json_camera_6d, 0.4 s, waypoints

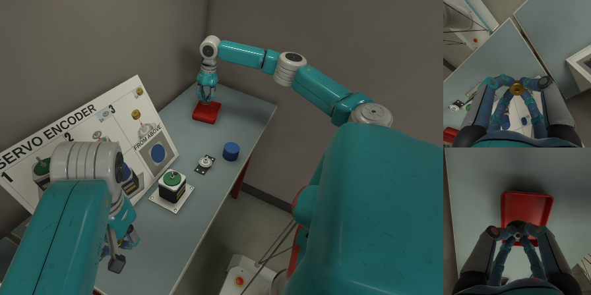R -69 -208 1019, -14 71 69, 59 62 -52, 12, tips 0 -11 123, 13 0 123, 0 15 123, -13 0 123. L -198 177 458, -14 71 69, -30 64 -71, 16, tips 0 14 122, 15 0 122, 0 -15 122, -15 0 122. Base. Camera 644, 14 -71 -69
{"right": {"position": [-0.069, -0.208, 1.019], "rotation": [0.796, -0.336, 0.504, 0.590, 0.620, -0.518], "gripper": 0.012, "thumb": [0.000, -0.011, 0.123], "index": [0.013, 0.000, 0.123], "middle": [0.000, 0.015, 0.123], "ring": [-0.013, 0.000, 0.123]}, "left": {"position": [-0.198, 0.177, 0.458], "rotation": [0.943, 0.310, -0.122, -0.301, 0.636, -0.711], "gripper": 0.016, "thumb": [0.000, 0.014, 0.122], "index": [0.015, 0.000, 0.122], "middle": [0.000, -0.015, 0.122], "ring": [-0.015, 0.000, 0.122]}, "base": [0.000, 0.000, 0.000]}

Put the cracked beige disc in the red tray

{"right": {"position": [-0.069, -0.205, 1.023], "rotation": [0.797, -0.336, 0.503, 0.588, 0.623, -0.516], "gripper": 0.000, "thumb": [-0.001, -0.001, 0.118], "index": [-0.002, 0.002, 0.115], "middle": [-0.002, 0.000, 0.115], "ring": [-0.002, 0.002, 0.117]}, "left": {"position": [-0.198, 0.177, 0.457], "rotation": [0.943, 0.310, -0.122, -0.301, 0.636, -0.711], "gripper": 0.001, "thumb": [0.000, -0.020, 0.093], "index": [-0.028, 0.000, 0.073], "middle": [0.000, 0.028, 0.072], "ring": [0.029, 0.000, 0.070]}, "base": [0.000, 0.000, 0.000]}
